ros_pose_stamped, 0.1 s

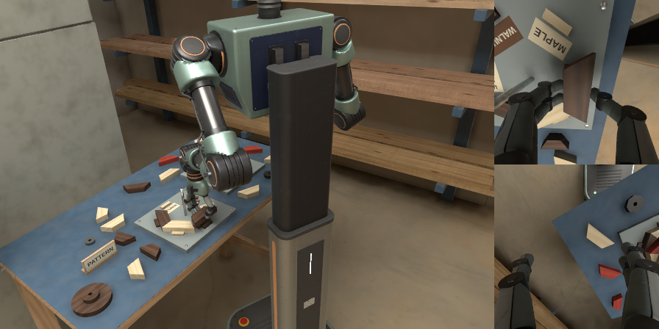R 376 -301 183, 0 0 -100, 0 100 0, 126, tips 0 -75 146, 12 74 147, -12 74 147. L 139 245 67, 0 0 -100, -91 -42 0, 36, tips 0 27 145, 12 -26 147, -12 -26 147. Base. Camera -916 583 883, 77 -39 -50, -48 -88 -6
right_pose: {position: {x: 0.3756, y: -0.3007, z: 0.1832}, orientation: {x: 0.000, y: -1.000, z: 0.000, w: 0.001}}
right_gripper: {position: 0.1261}
right_thumb: {thumb_x: 0.0000, thumb_y: -0.0749, thumb_z: 0.1456}
right_index: {index_x: 0.0115, index_y: 0.0737, index_z: 0.1467}
right_middle: {middle_x: -0.0115, middle_y: 0.0737, middle_z: 0.1467}
left_pose: {position: {x: 0.1390, y: 0.2453, z: 0.0675}, orientation: {x: 0.844, y: -0.536, z: 0.002, w: 0.001}}
left_gripper: {position: 0.0357}
left_thumb: {thumb_x: 0.0000, thumb_y: 0.0270, thumb_z: 0.1452}
left_index: {index_x: 0.0115, index_y: -0.0258, index_z: 0.1467}
left_middle: {middle_x: -0.0115, middle_y: -0.0258, middle_z: 0.1467}
base: {forward: 0.0000, left: 0.0000, turn_left: 0.000}

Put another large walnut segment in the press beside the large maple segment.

right_pose: {position: {x: 0.3758, y: -0.3008, z: 0.1831}, orientation: {x: 0.000, y: -1.000, z: -0.001, w: 0.001}}
right_index: {index_x: 0.0115, index_y: 0.0736, index_z: 0.1468}
right_middle: {middle_x: -0.0115, middle_y: 0.0736, middle_z: 0.1468}
left_pose: {position: {x: 0.1394, y: 0.2450, z: 0.0640}, orientation: {x: 0.845, y: -0.535, z: 0.003, w: 0.002}}
left_gripper: {position: 0.0211}
left_thumb: {thumb_x: 0.0000, thumb_y: 0.0192, thumb_z: 0.1432}
left_index: {index_x: 0.0115, index_y: -0.0200, index_z: 0.1446}
left_middle: {middle_x: -0.0115, middle_y: -0.0201, middle_z: 0.1446}
base: {forward: 0.0000, left: -0.0002, turn_left: 0.000}
